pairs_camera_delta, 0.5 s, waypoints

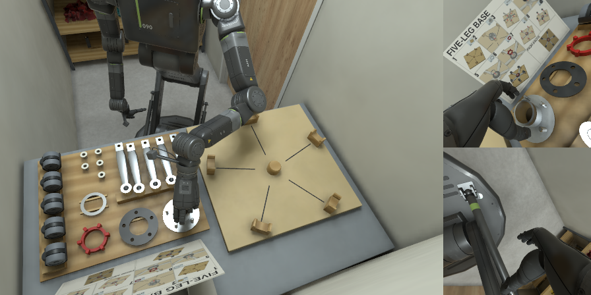R -486 -202 1638, 58 -13 81, -76 27 59, 96, tips 15 -12 123, 21 106 124, 4 106 125, -12 107 122, -28 104 102. L -130 188 895, -11 53 84, 1 -84 54, 74, tips 15 -2 125, 24 -92 126, 7 -91 125, -10 -40 66, -21 -39 59. Base. Camera 1776, 11 -54 -84

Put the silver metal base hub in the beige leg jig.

R: position x=+0 y=+1 z=+0 thumb thumb_x=+0 thumb_y=+0 thumb_z=+0 middle middle_x=+0 middle_y=+0 middle_z=+0 ring ring_x=+0 ring_y=+0 ring_z=+0 little little_x=+0 little_y=+0 little_z=+0 | L: position x=-2 y=+12 z=+18 rotation rx=-0.2 ry=+0.3 rz=+0.5 grip=-1 thumb thumb_x=+0 thumb_y=+0 thumb_z=-1 index index_x=+0 index_y=+1 index_z=-1 middle middle_x=+0 middle_y=+1 middle_z=+0 ring ring_x=+0 ring_y=+0 ring_z=+0 little little_x=-1 little_y=+0 little_z=+0 | base forward=+0 left=+1 turn_left=+0.0
